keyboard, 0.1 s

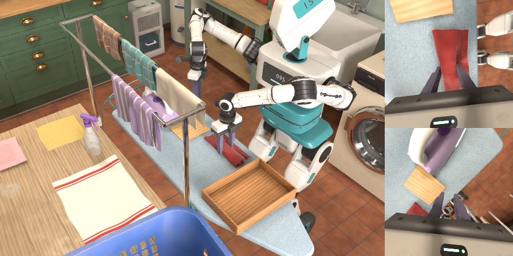R 16 1114 1504, 0 100 0, 34 0 94, 31. L 136 1206 1252, 1 100 1, 81 -1 58, 49. Base. Camera 2102, 0 66 76, 100 1 0

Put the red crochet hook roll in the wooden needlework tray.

L> x3
